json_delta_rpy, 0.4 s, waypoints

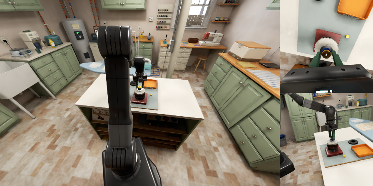R 511 -251 164, 0 0 -100, -16 -99 0, 39. Camera -90 -30 669, 70 -26 -67, -35 -94 0

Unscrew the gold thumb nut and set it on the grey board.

{"arm": {"position": {"x": 0.3, "y": 0.2, "z": -0.1}, "rotation": {"roll": 0.0, "pitch": 0.0, "yaw": 0.1}, "grip": 0.00}}
